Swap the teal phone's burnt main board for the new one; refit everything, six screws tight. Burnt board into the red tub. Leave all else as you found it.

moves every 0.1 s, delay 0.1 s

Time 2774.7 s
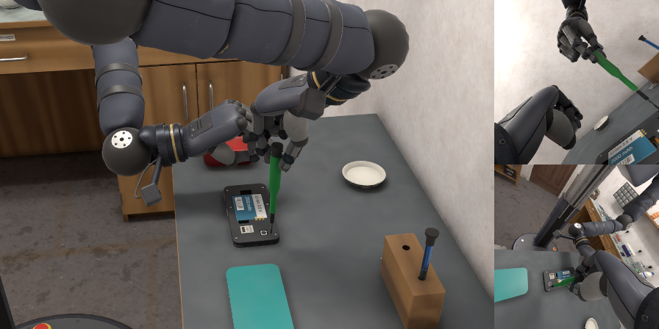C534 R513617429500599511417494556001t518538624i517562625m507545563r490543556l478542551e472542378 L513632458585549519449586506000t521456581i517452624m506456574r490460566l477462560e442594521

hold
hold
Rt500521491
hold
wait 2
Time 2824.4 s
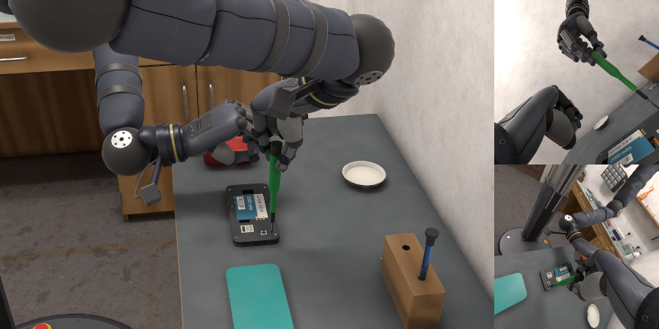C534 R513617429504599510431495572000t519538624i516563625m507545563r490543556l478542551e469541373 L513632458585549519449586506000t521456581i517452624m506456574r490460566l477462560e442594521

R500501501t498520491i503478491
hold
hold
hold
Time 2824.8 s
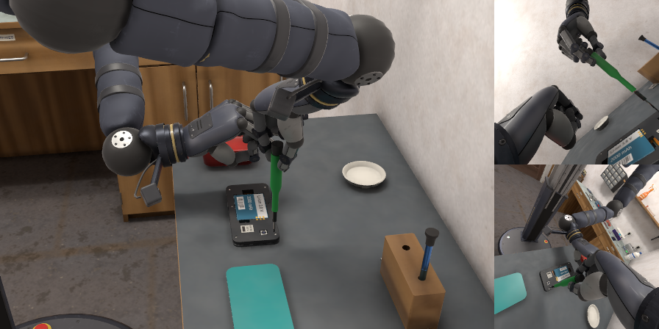C534 R514617429504599510431495572000t517538624i515562625m507545563r490543556l478542551e469541373 L513632458585549519449586506000t521456581i517452624m506456574r490460566l477462560e442594521

R500495505500485500500e509495513 L499500511500501500500
R499490511501471500500e519493527 L498500523500502500500
R500492523500465500500e523495539 L499501530500502500500
R498497532500465500500e522499545 L499501530500502500500
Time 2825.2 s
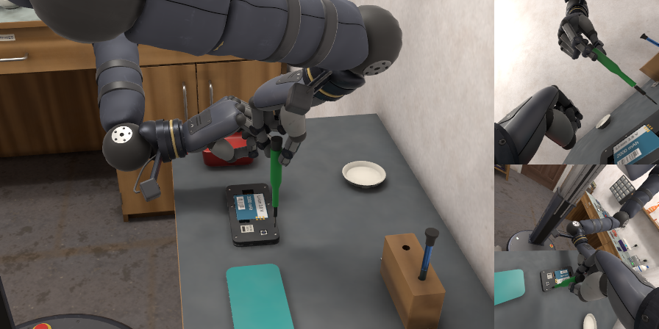C534 R513615431502599512417495556001t516538624i515562625m507545563r490543556l478542551e473540378 L513632462585549518449586507000t521456581i517452624m506456574r490460566l477462560e443595527

R497499536500465500500 L498500529500502500500
R497501532500465499500t500521492 L498500526500502500500
R497505522500465499500 L498500515
R498507512500467500500
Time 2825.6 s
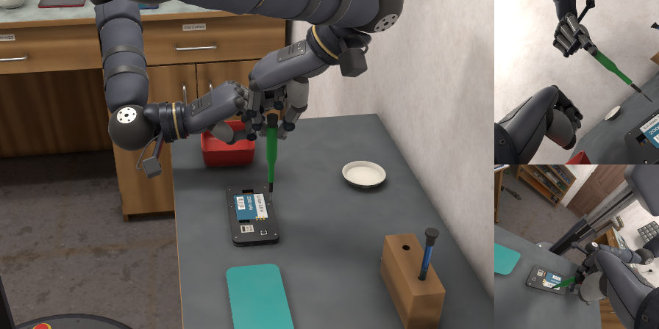C534 R512615445496599512400495507001t516538624i515562625m507545562r490543556l478542551e481540398 L513632475585550515449586508000t521456581i517452624m506456574r490460566l477462560e442594540

R499506504499479500500
R500502501 L501500499
hold
hold
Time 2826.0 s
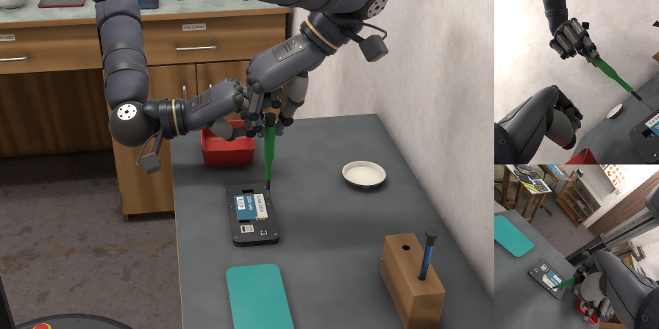C534 R512617448493599509403495476001t514537624i515562625m507545562r490543556l478542551e483541408 L513632476586549515449586508000t521456581i517452624m506456574r490460566l477462560e442594541

hold
hold
hold
hold
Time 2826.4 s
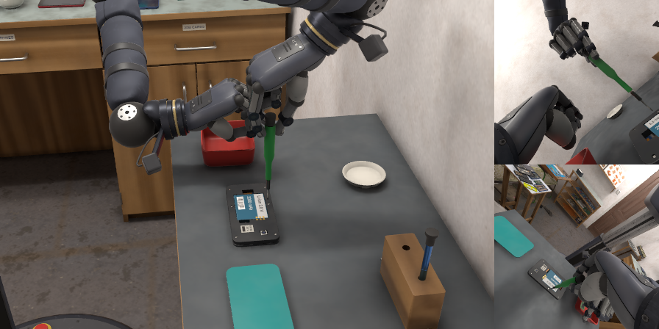C534 R512617448493599509403496476001t514537624i515562625m507545562r490543556l478542551e483541408 L513632476586549515449586508000t521456581i517452624m506456574r490460566l477462560e442594541

Rt501522491
hold
hold
hold
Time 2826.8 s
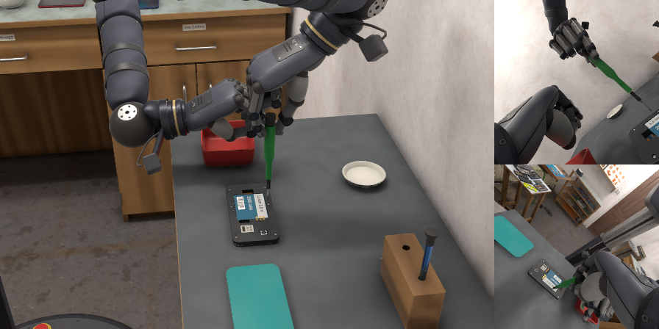C534 R512617448493599509403496476001t513538624i515562625m507545562r490543556l478542551e483541408 L513632476586549515449586508000t521456581i517452624m506456574r490460566l477462560e442594541

hold
hold
hold
hold
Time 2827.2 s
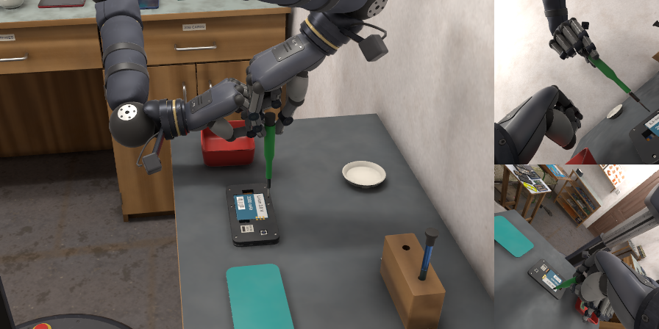C534 R512617448493599509403496476001t512538624i515562625m507545562r490543556l478542551e483541408 L513632476586549515449586508000t521456581i517452624m506456574r490460566l477462560e442594541

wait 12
Rt505522492
hold
hold
R500501499498500500500e502497504
R500502499496500500500
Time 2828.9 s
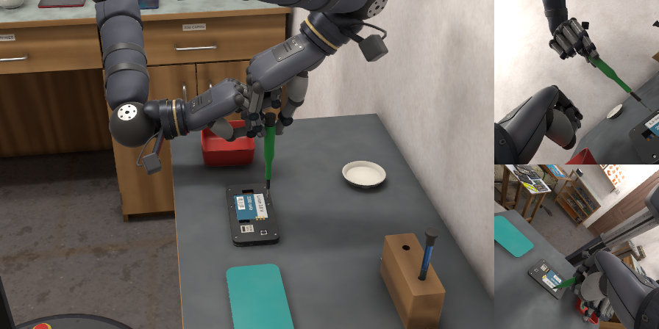C534 R512617448493599509403496476001t513538624i515562625m507545562r490543556l478542551e483541408 L513632476586549515449586508000t521456581i517452624m506456574r490460566l477462560e442594541

hold
R500501499
hold
hold
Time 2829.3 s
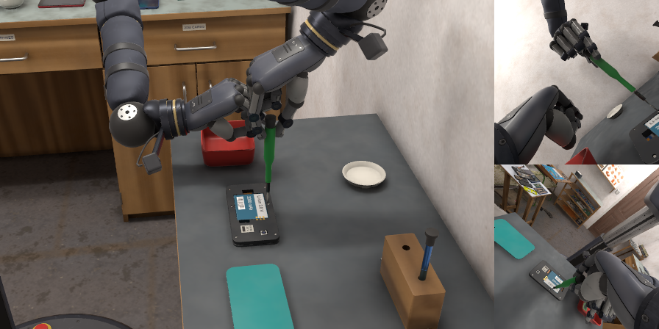C534 R512617447493600506403495476001t513538624i515562625m507545562r490543556l478542551e484540409 L513632476586549515449586508000t521456581i517452624m506456574r490460566l477462560e442594541

hold
hold
R500499501500500499500
R500498501500500498500
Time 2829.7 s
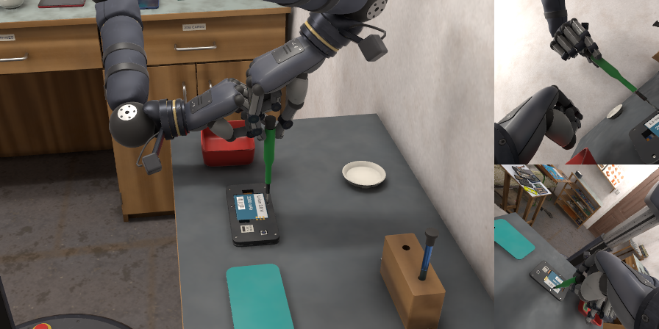C534 R512618447493600506403495476001t513538624i515562625m507545562r490543556l478542551e484540409 L513632476586549515449586508000t521456581i517452624m506456574r490460566l477462560e442594541

R500499500
hold
hold
hold
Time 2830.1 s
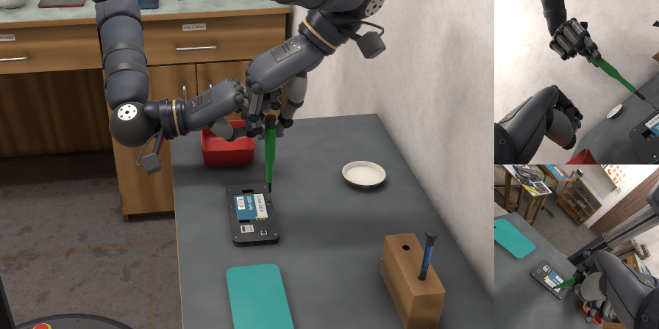C534 R512617447495600506403496476001t513538624i515562625m507545562r490543556l478542551e484540408 L513632476586549515449586508000t521456581i517452624m506456574r490460566l477462560e442594541

R500501501
R499501501
R499501501
hold
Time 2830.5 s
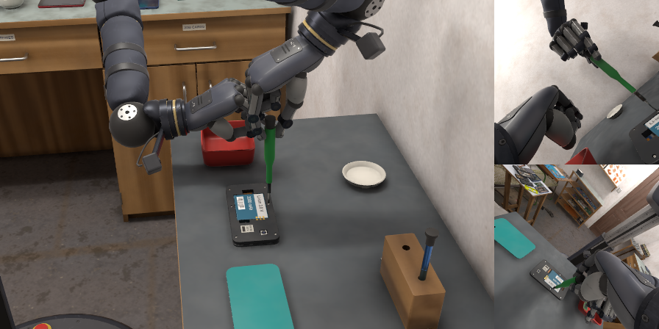C534 R512618447495600506403496476001t513538624i515562625m507545562r490543556l478542551e484540408 L513632476586549515449586508000t521456581i517452624m506456574r490460566l477462560e442594541

R500500500
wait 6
Rt503522491i504479492
hold
hold
hold
